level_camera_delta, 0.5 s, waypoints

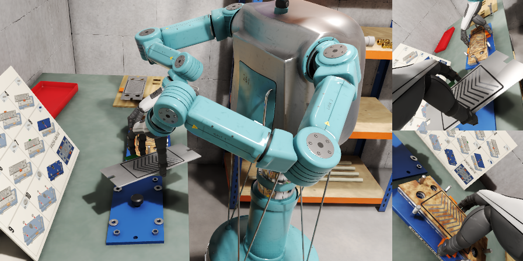R -106 582 1031, -2 100 0, -97 -2 -25, 92, tips 16 -6 124, 21 101 125, 4 100 125. L -86 514 769, -2 100 1, 66 2 -75, 83, tips 16 6 124, 24 -84 126, 6 -100 125. Base. Camera 635, 2 49 87, 100 -5 0

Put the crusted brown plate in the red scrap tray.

R500462500500500500485t500518502i500488502m500495500 L500500500500500500485t500484502i499508499m500509501 B500500500
